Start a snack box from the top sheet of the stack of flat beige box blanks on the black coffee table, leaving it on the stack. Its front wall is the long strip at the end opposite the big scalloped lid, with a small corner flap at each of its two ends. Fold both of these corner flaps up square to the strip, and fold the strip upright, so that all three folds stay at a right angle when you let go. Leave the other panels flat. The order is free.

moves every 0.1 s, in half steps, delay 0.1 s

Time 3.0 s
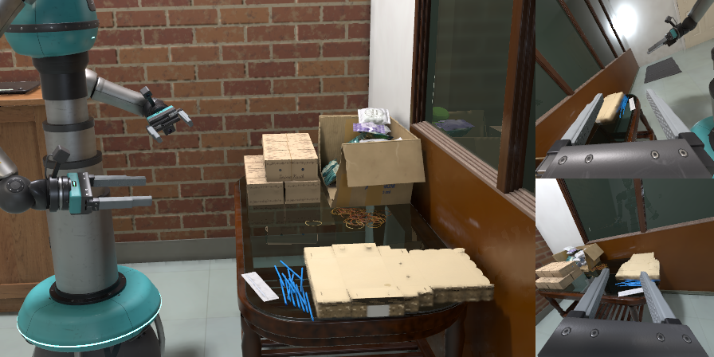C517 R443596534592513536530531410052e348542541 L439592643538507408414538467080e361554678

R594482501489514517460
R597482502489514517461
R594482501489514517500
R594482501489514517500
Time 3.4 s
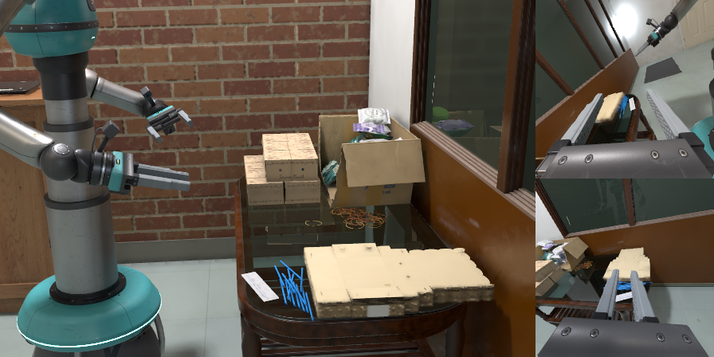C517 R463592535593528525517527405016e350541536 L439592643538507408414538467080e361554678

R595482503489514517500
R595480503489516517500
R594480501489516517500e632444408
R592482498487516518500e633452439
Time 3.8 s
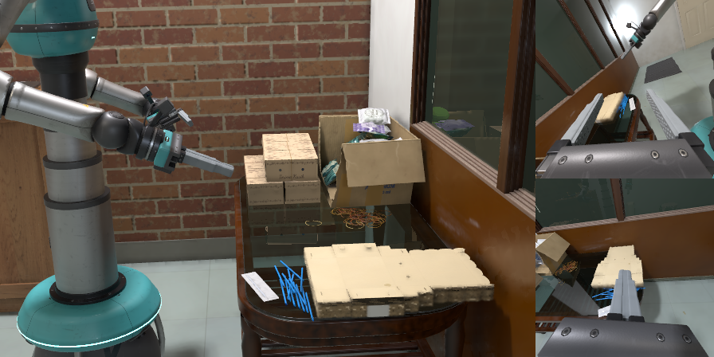C517 R484588536590541512504521402000e369534515 L439592643538507408414538467080e361554678

R590484494488516520500e618472474
R588482498488514520500e604490498
R589482504488514520500e600502516
R591482507490514519500e599510530
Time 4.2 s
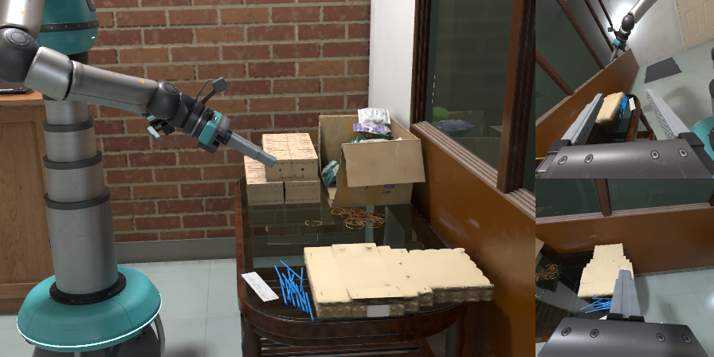C517 R504584535584555498490511401000e395528508 L439592643538507408414538467080e361554678

R588484516489514517500
R581490527489512517500
R566492533491512516500
R547496531492512514500
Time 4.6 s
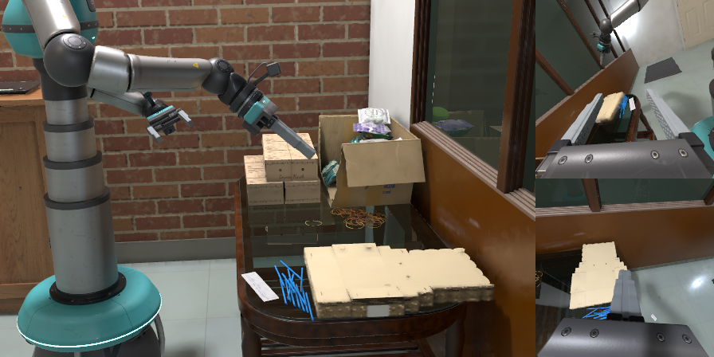C517 R523582539574565485479501402000e416531517 L439592643538507408414538467080e361554678

R526498522496508509500
R510498510
R503500501500500500500
hold
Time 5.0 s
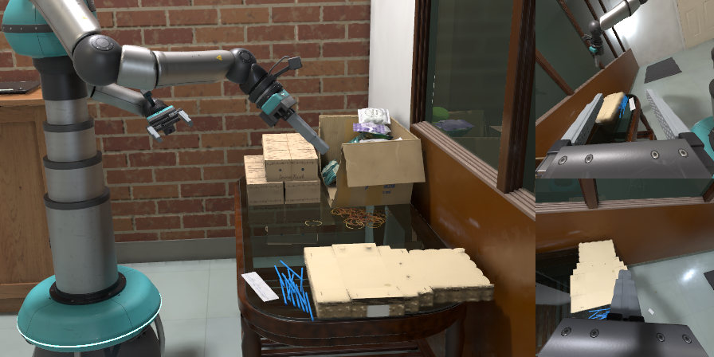C517 R528581542570569479475497403000e426532525 L439592643538507408414538467080e361554678

hold
R500502500 L500502500
R500510500e498510501 L500510500e500508500
R500520500e498522501 L500520500e500520500
R498530501e500532500 L500530500e500530500
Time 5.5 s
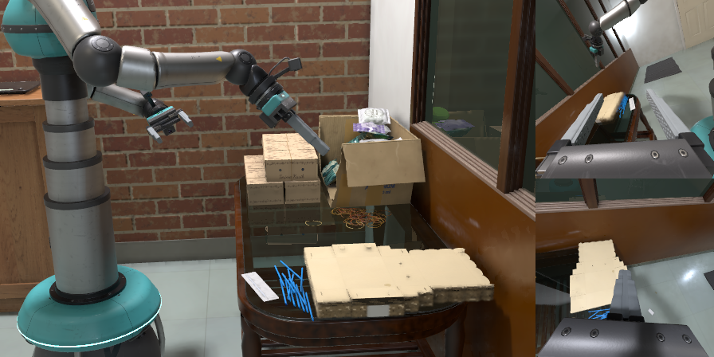C517 R528582542570569480475496403000e426533525 L439593643538507408414538467080e361555678

R500536500e500538500 L500536500e500538500
R500544500e500542500 L500544500e502542499
R500552500e499544503 L500552500e506544499
R500548500e499542503 L500548500e504542500
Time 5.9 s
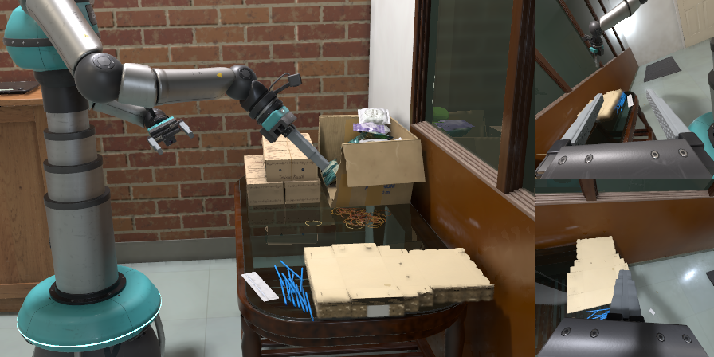C517 R528591542570569480475496403000e426541526 L439601643538507408414538467080e362563678

R500540500e500540500 L500540500e500540500
R500536500e500540500 L500538500e498540501
R500540500e500540500 L500540500e498540501
R500542500e500540500 L500542500e500540500
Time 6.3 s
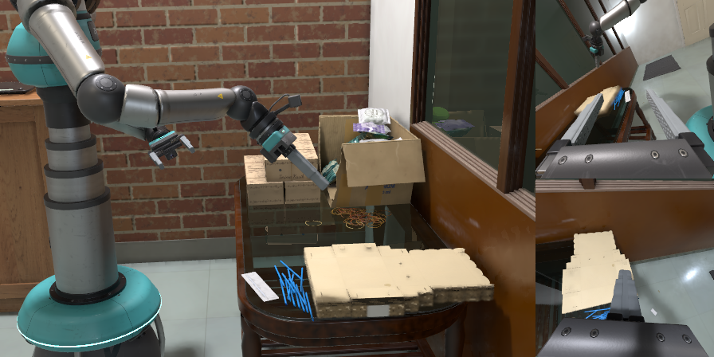C517 R528601542570569480475497403000e425551526 L440611643538507408414538467080e362572678

R502538499e500540500 L500540500e500540500
R500540500e500540500 L500540500e500540500
R500540500e500540500 L500540500e497540499
R500540500e500540500 L500540500e500540500
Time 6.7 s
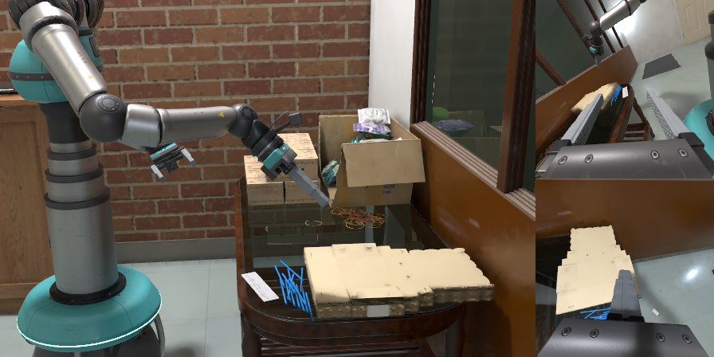C517 R528610543570569480475497403000e426560526 L440620643538507408414538467080e362581678

R500538500e500538500 L500538500e498540501
R500540500e500540500 L500540500e500540500
R500540500e500540500 L500542500e500540500
R500540500e500540500 L500540500e500540500
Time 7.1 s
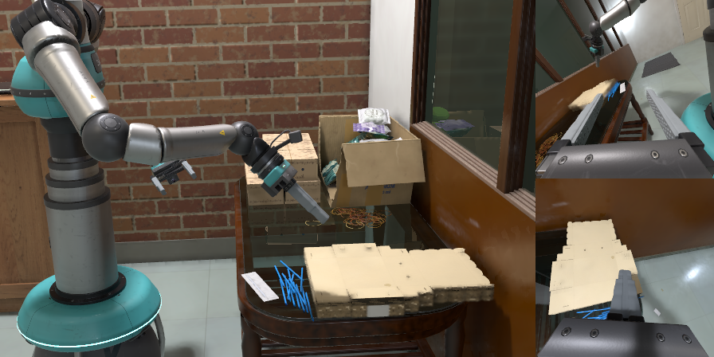C517 R528619542570569480475497403000e426569526 L439629643538507408414538467080e362590678

R500540500e500540500 L500538500e497540499
R500540500e500540500 L500540500e499540498
R500540500e500540500 L500540500e500540500
R500538500e500540500 L500538500e498540501
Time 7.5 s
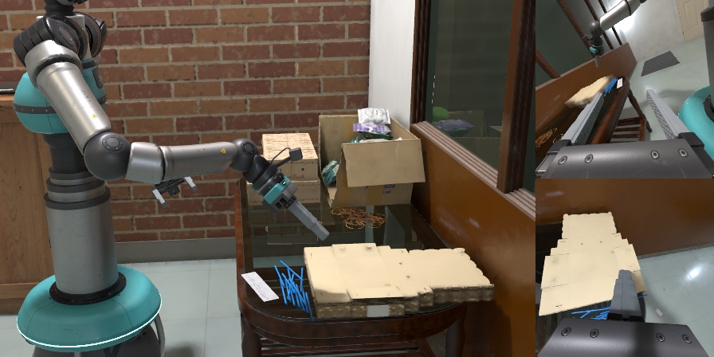C517 R528628542570569480475497403000e426578526 L439638643538507408414538467080e362599678

R500540500e500540500 L500540500e498540501
R500540500e500540500 L500540500e500540500
R500534500e499538498 L500534500e496538500
R500524500e500534496 L500524500e493534499
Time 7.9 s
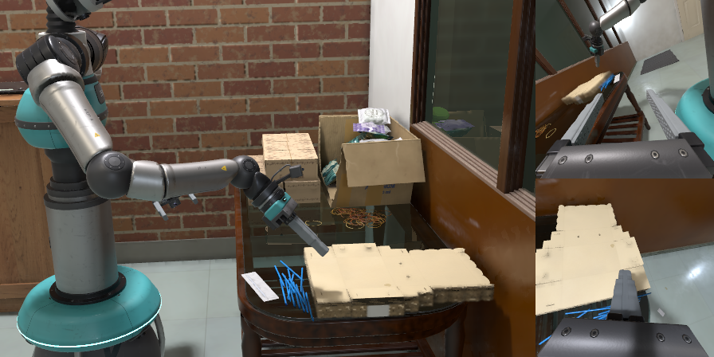C517 R528637542570569480475497403000e426587526 L439647643538507408414538467080e362608678

R499512498e501520497 L500514500e494522501
R500504500
hold
hold
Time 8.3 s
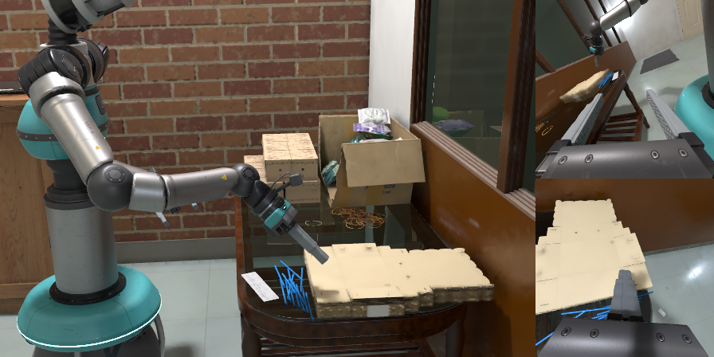C517 R528640542570569480475496403000e426592525 L439650643538507408414538467080e361613678

L500502500
hold
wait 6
R502506492500500500540
R505512484500500500540
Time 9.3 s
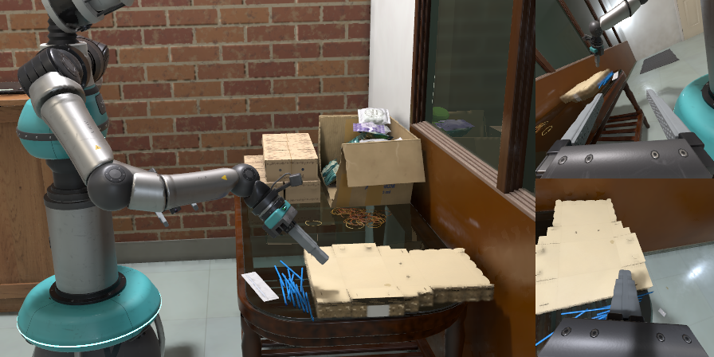C517 R528640542570569480475496403000e426591525 L439651643538507408414538467080e361613678

R505516477500500500540
R508518473500500500540
R507520471500500500540
R508520473500500500540
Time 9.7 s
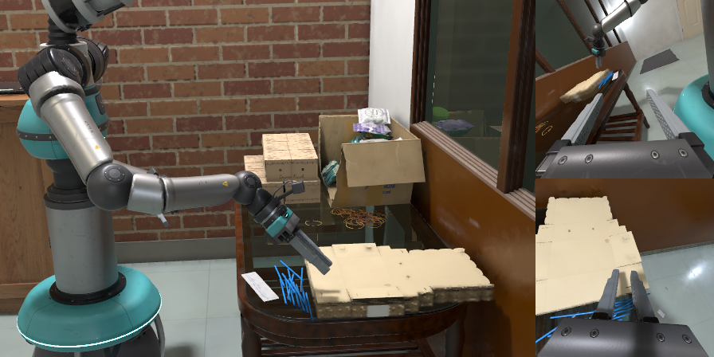C517 R529643538570569480475497403025e425591525 L439651643538507408414538467080e361613678

R505524479500500500540
R503524489500498500537
R502522495
R502518499
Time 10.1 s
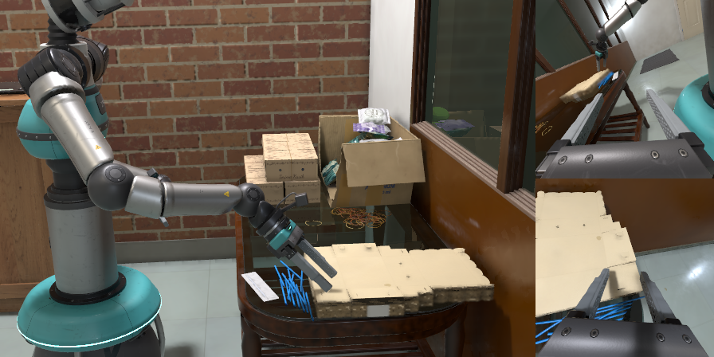C517 R530648533570569480476496403061e426591525 L439651643538507408414538467080e361613678

R500514500
R498512501
hold
R500502500
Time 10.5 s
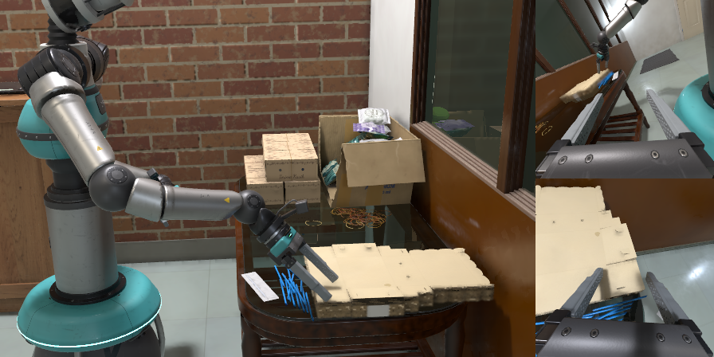C517 R530652533570569480476497403080e426592527 L439651643538507408414538467080e361613678

hold
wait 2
R500504500
R500508500
R500512500
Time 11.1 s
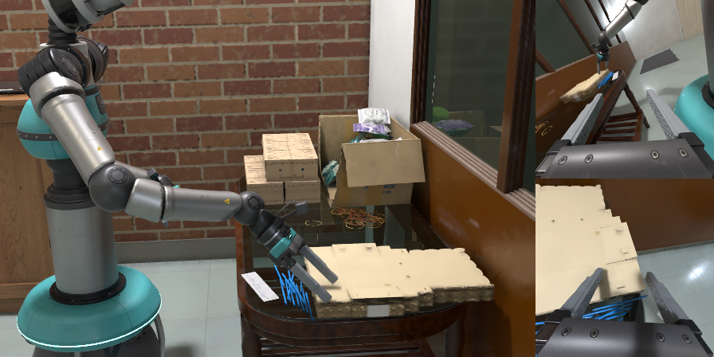C517 R531652533570569480476496403080e426593527 L439651643538507408414538467080e361613678

R500510500
R500506500
hold
hold
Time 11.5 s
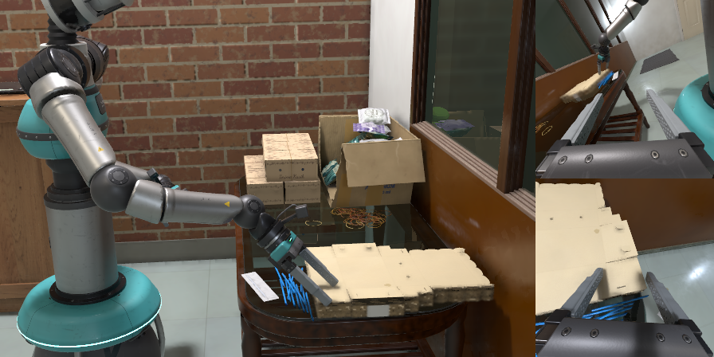C517 R531654533570569480476497403080e426593528 L439651643538507408414538467080e361613678

R501506502498502501494
R505508504
R502508504
hold
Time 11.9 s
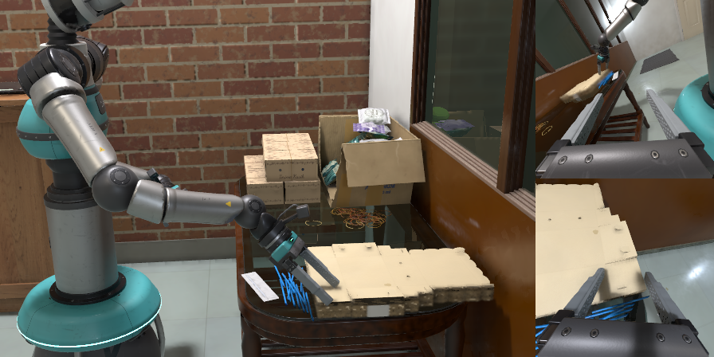C517 R531654533570568479475496403074e427593529 L439651643538507408414538467080e361613678

R498506505492498502500
R498504505483498502500
R498502505478500501500
R499500507473500501496
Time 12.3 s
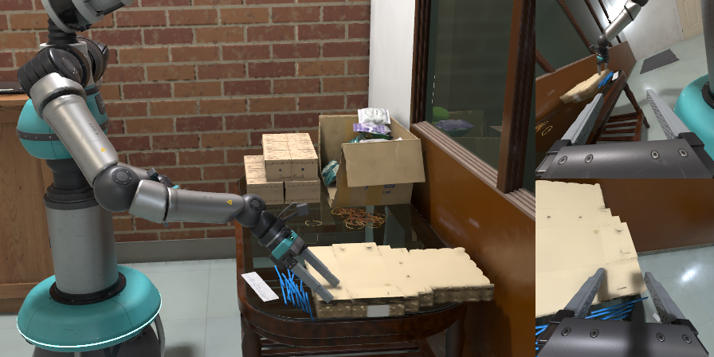C517 R531653533570566474475489404074e427594530 L439651643538507408414538467080e361613678

R498500508470500503500
R499500510469500501500
R497500511469498501500
R499500510473498501500
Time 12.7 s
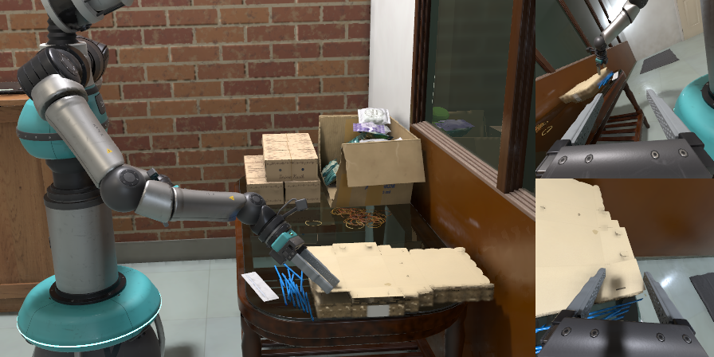C517 R532651534571558460474468409070e429595534 L439651643538507408414538467080e361613678

R498496505483500502500
R498494501495500503500
R495496496510498501500
R491500491522498499510
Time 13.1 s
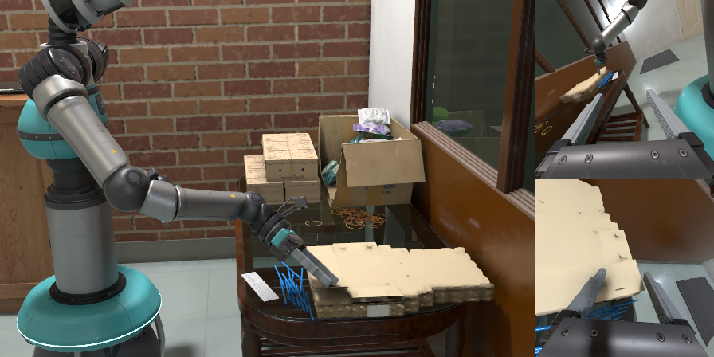C517 R531649535570555455475460412070e430596536 L439651643538507408414538467080e361613678

R490504490529498498500
R488506491529498498500
R487510493528498496500
R486510496529498495500
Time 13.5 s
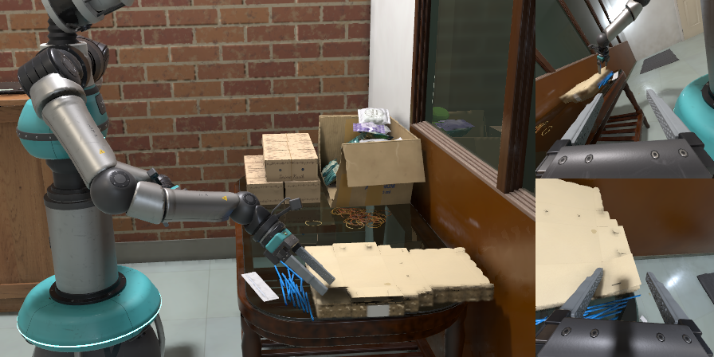C517 R529650533572562468475480405080e426595529 L439651643538507408414538467080e361613678

R489508497526498497500
R492506498520498498500
R497504499512498498500
hold
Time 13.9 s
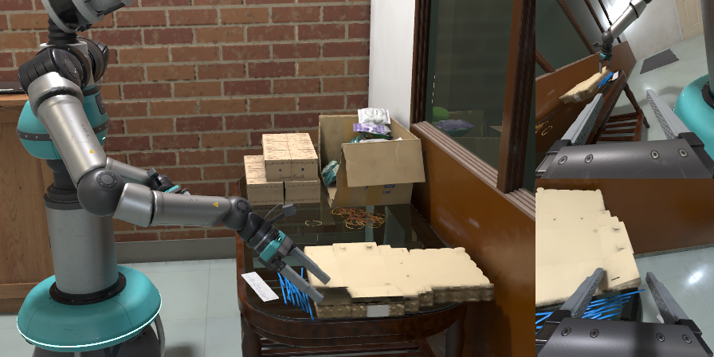C517 R526652533574564480476497403080e421594524 L439651643538507408414538467080e361613678

hold
hold
hold
R499502503498500501497
R498504505
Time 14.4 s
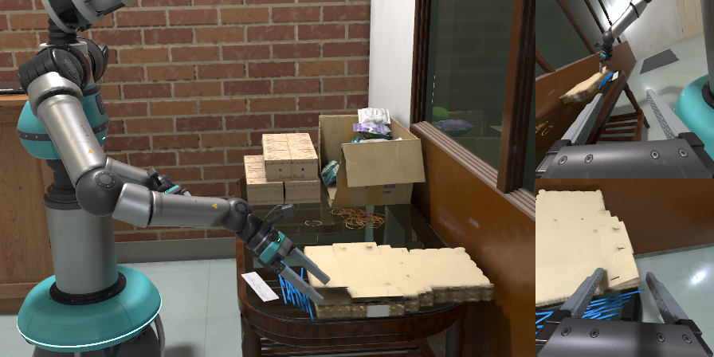C517 R526652532574564481477498403079e421593523 L439651643538507408414538467080e361613678

R499504507
R498504505500498500500
R498504508499492498500
R495502512497488495487
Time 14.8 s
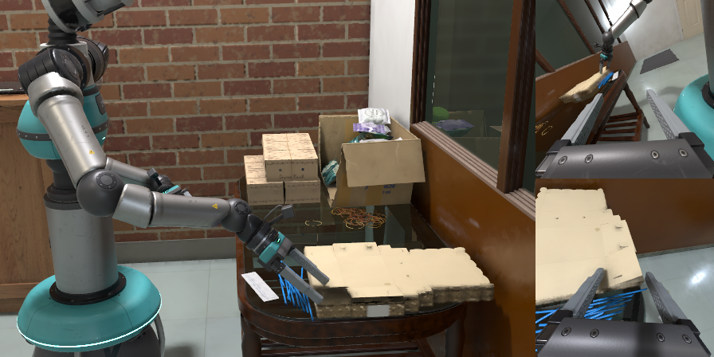C517 R526653534574564482478498402077e421594524 L439651643538507408414538467080e361613678

R499500514497486490500
R503498514499486489483
R506500515501488490500
R508500514502488492483
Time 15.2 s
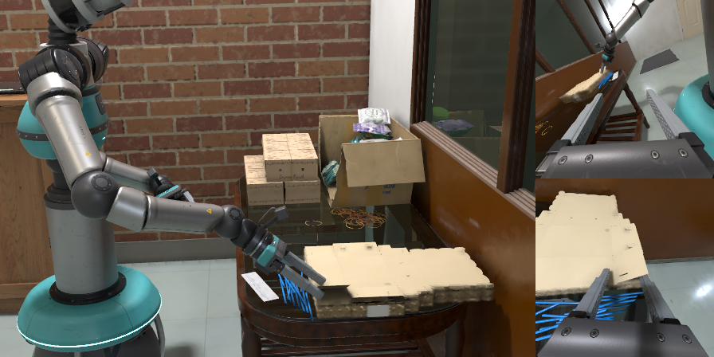C517 R526653537580559489488497401051e418594523 L439651643538507408414538467080e361613678

R505502513500488491500
R500500513500486491482
R497500515502486495500
R499500510504490498490
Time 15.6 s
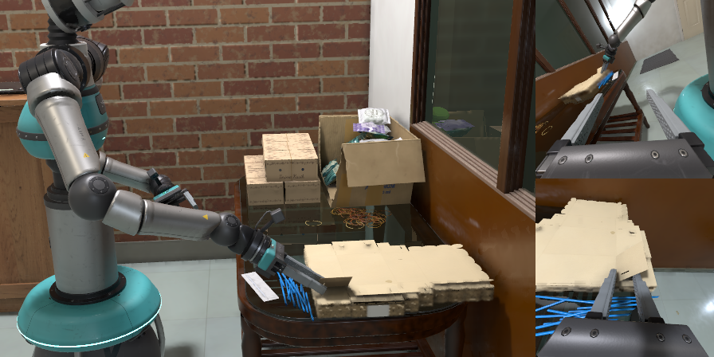C517 R527653540584554497498498400025e417595523 L439651643538507408414538467080e361613678

R499500510503492501490
R500500509500494500492
hold
hold
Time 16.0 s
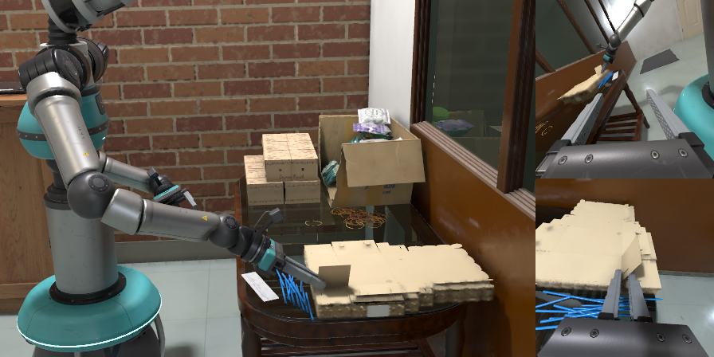C517 R527653542585553502503500400012e417594522 L439651643538507408414538467080e361613678

R498500501500500500488
hold
hold
hold
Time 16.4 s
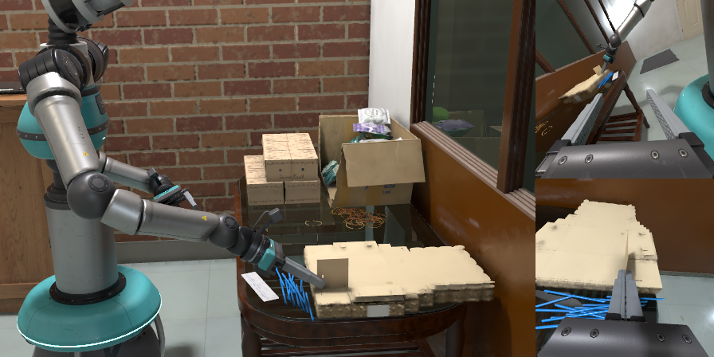C517 R527653542585553503503499400000e417594522 L439651643538507408414538467080e361613678

hold
hold
R498496501500500509500
R496490500500500516500
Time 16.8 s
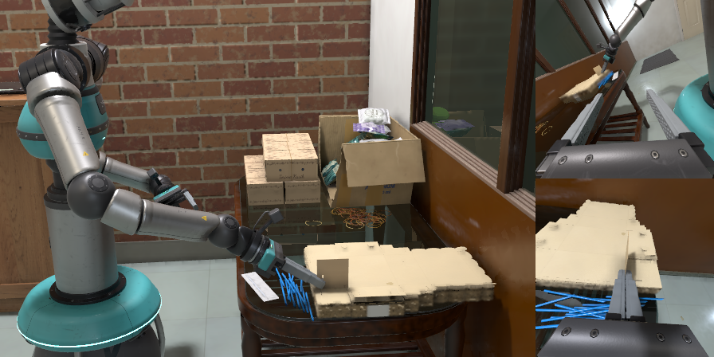C517 R527653542584554503503500400000e417594522 L439651643538507408414538467080e361613678

R493490499499500519500
R493492499499500519500
R496494500500500516500
R496494500500500513500
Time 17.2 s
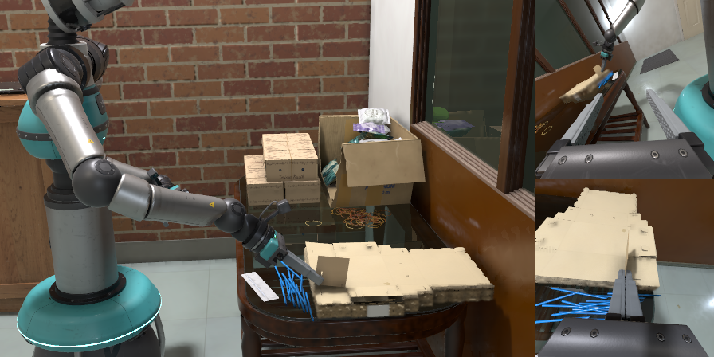C517 R525651542576565502503500400000e421587518 L439651643538507408414538467080e361613678

hold
R497500499499500503514
R497498499
R497494499
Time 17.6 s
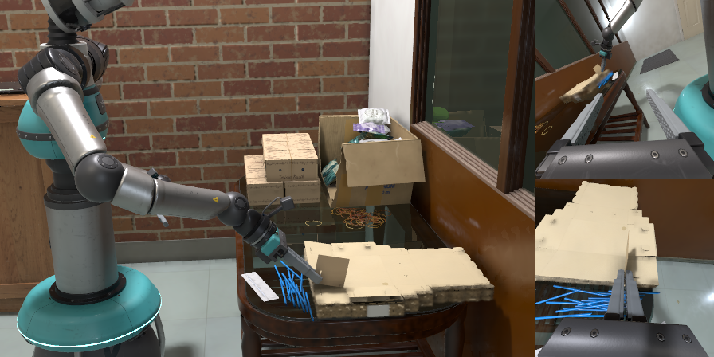C517 R524651542573569502503500400007e423584517 L439651643538507408414538467080e361613678

R486484499
R473474501500498500500
R465472508495490496500
R467478523491484491500
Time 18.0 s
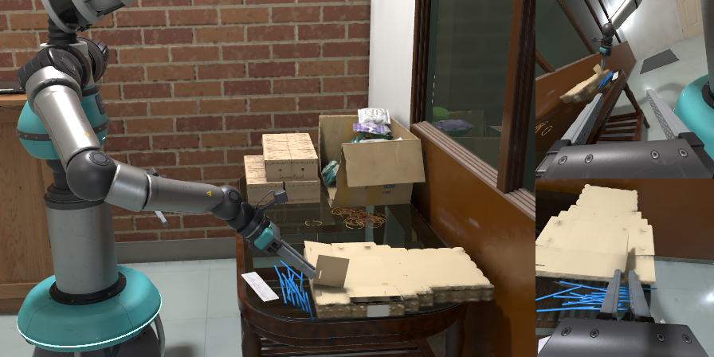C517 R520646543573568503505499400014e421582514 L439651643538507408414538467080e361613678

R476490552489480488500
R487504580489478488500
R490510594489476488500e501542531
R491510596488476486540
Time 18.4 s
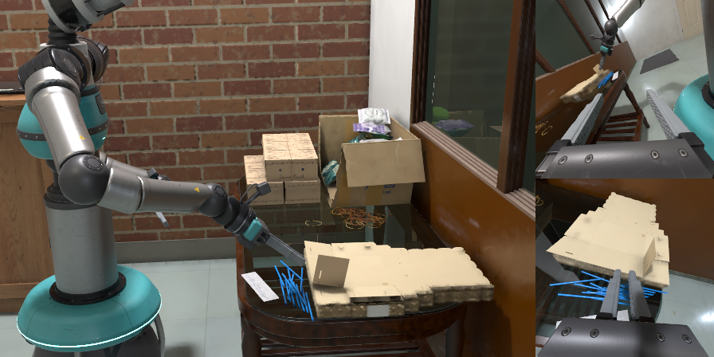C517 R516645556578562509520489403014e417584513 L439651643538507408414538467080e361613678

R492512593488478486540
R491512592489478488540
R491510587489476488500
R494510576489476488500
